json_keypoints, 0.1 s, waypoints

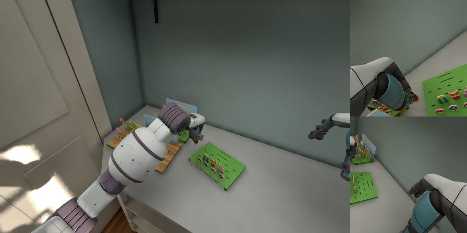R 546 -391 323, 0 0 -100, 100 0 0, 119, tips 21 -14 152, 30 130 154, 6 130 155. L 730 -15 157, 16 -5 -99, -88 44 -17, 0, tips 21 -50 152, 25 -68 154, 9 -56 79. Base. Head 7 37. Camera 187 11 685, 79 10 -61, 13 -99 0
{"right": {"points": [546.2, -391.1, 442.9, 476.6, -391.3, 323.0, 615.6, -391.4, 322.9], "thumb": [21.3, -13.5, 151.9], "index": [30.0, 129.6, 153.6], "middle": [5.7, 130.2, 154.5]}, "left": {"points": [710.4, -8.9, 275.8, 721.0, -10.4, 155.8, 738.6, -19.3, 159.2], "thumb": [21.5, -49.9, 152.4], "index": [25.0, -68.0, 154.0], "middle": [8.9, -55.8, 78.8]}, "base": [0.0, 0.0, 0.000], "head": [0.127, 0.652]}

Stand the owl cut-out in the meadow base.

{"right": {"points": [546.0, -391.0, 443.0, 476.5, -391.0, 323.0, 615.5, -391.0, 323.0]}, "left": {"points": [718.9, -34.1, 210.2, 723.0, -36.2, 89.9, 740.2, -46.1, 92.3], "thumb": [22.5, -59.0, 149.3], "index": [26.5, -58.2, 150.5], "middle": [8.9, -55.8, 78.7]}, "base": [-0.1, -0.3, 0.000], "head": [0.124, 0.654]}
